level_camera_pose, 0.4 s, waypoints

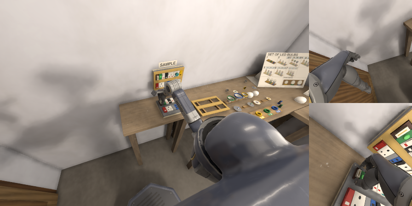R 49 530 554, 0 100 0, -33 0 94, 22, tips 15 21 124, 15 72 125, 7 44 66, -9 40 59, -22 40 53. L -467 271 30, 0 100 0, 57 0 -82, 96, tips 15 12 123, 21 -106 124, 4 -106 125, -13 -107 122, -28 -104 102. Base. Head -35 45. Camera 586, 0 70 71, 100 0 0
R512632389500600500467500594022t500500500i500500500m500500500r500500500l500500500 L383568257500600500557500418096t500500500i500500500m500500500r500500500l500500500 B500500500 E500500

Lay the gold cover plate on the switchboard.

R512627389500600500467500594024t500499500i500501500m499500508r499500506l501499503
